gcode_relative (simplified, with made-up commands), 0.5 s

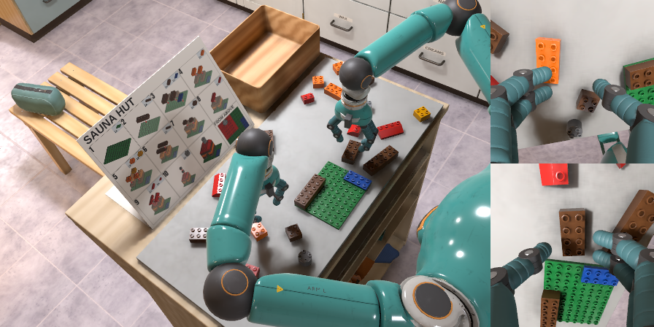R 443 -134 931, 0 -1 -100, -97 -22 0, 44, tips 0 -31 146, 12 30 146, -12 30 146. L 496 157 947, 0 0 -100, -30 -95 0, 43, tips 0 31 146, 12 -29 147, -12 -29 147. Base. Camera 46 583 1951, 45 -40 -80, -77 -63 -13

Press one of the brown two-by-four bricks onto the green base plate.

T1 G91 G1 X-4.9 Y3.0 Z-6.0 A0.0 B0.0 C0.0 S43.6
T2 G91 G1 X13.4 Y27.2 Z-20.3 A0.2 B0.1 C-2.3 S42.9
